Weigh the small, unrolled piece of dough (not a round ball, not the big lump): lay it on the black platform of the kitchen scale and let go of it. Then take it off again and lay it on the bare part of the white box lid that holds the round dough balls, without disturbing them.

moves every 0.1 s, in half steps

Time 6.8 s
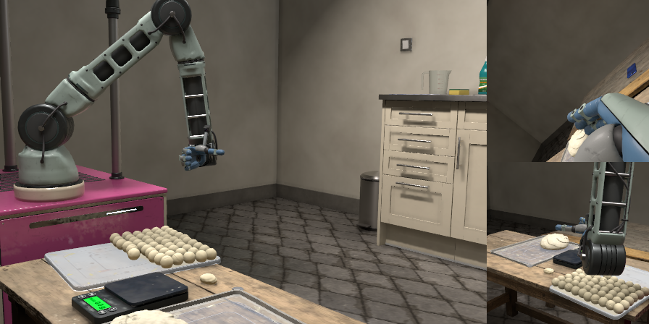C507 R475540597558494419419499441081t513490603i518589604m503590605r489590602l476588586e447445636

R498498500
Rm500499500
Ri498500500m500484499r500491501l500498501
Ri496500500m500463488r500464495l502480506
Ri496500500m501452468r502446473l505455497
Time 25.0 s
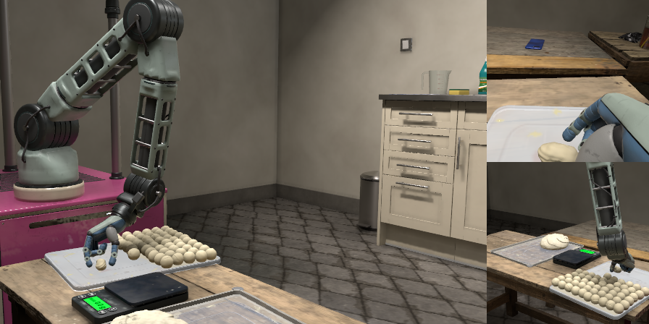C507 R417598548511583445402500479025t512513605i513565606m506537562r492534555l482533550e446457575

Ri500505500
Rm500500501
hold
R499486504
R499468508
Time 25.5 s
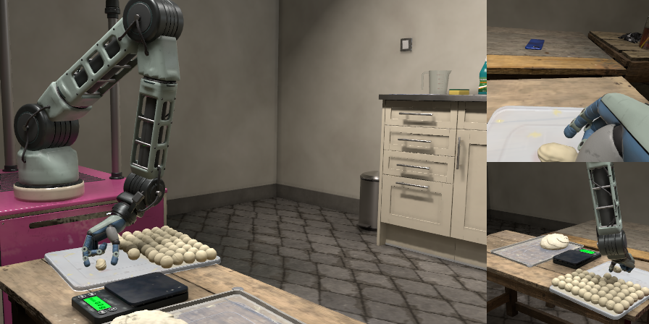C507 R417597548511583445402500479029t512510605i513568606m506537563r492534555l482533550e446456575

R506446517t501495500i500505500
R518428531
R526424542t500496500
R528434543
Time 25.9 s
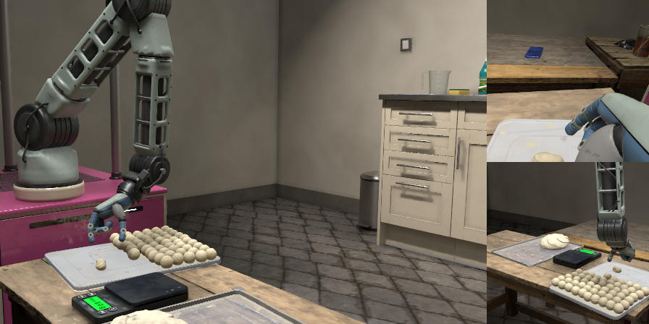C507 R421583554512583445402500479036t513506605i513573606m506537563r492534555l482533550e437442584

R525450536
R519464525
R510480514
R503490507
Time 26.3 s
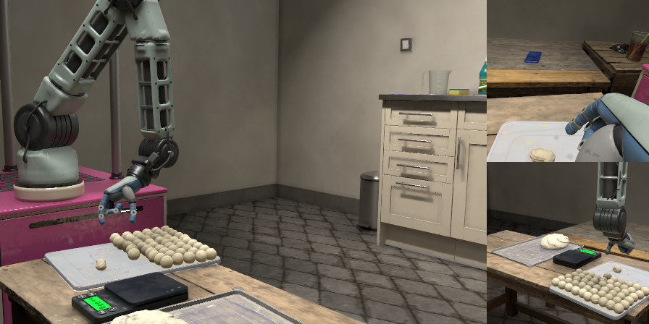C507 R425575559511583445402500479036t513506605i513573606m506537563r492534555l482533550e431435590

hold
hold
hold
hold
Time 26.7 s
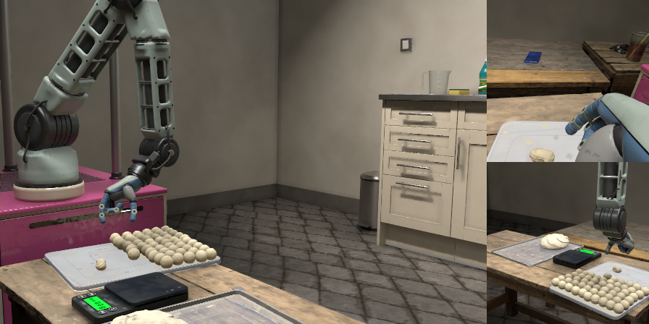C507 R425575560511583445402500479036t513506605i513573606m506537563r492534555l482533550e431435590

hold
hold
hold
hold
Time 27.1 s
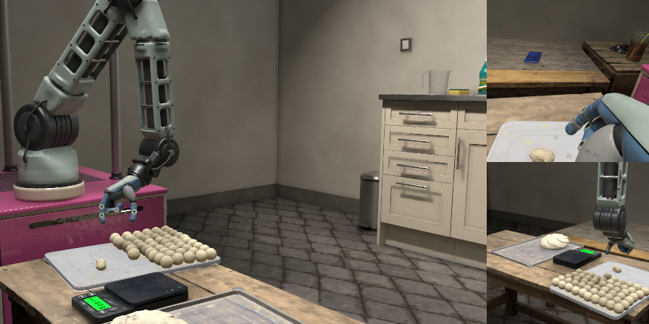C507 R425575560511583445402500479036t513506605i513573606m506537563r492534555l482533550e431435590

done
